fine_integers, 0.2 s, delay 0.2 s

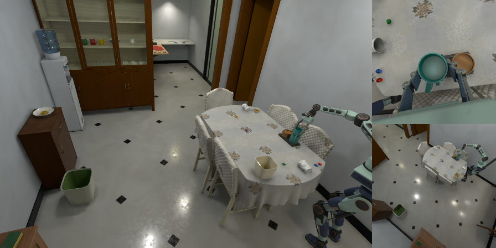R 675 7 930, 3 43 -90, 100 -9 0, 71. Base. Camera -237 1845 2031, 73 -41 -55, -45 -89 6
67484,735,92961,-20671,-18957,-4617,7120,0,0,0

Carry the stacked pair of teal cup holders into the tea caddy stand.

67493,680,92117,-20680,-18953,-4629,6164,-19,18,-1
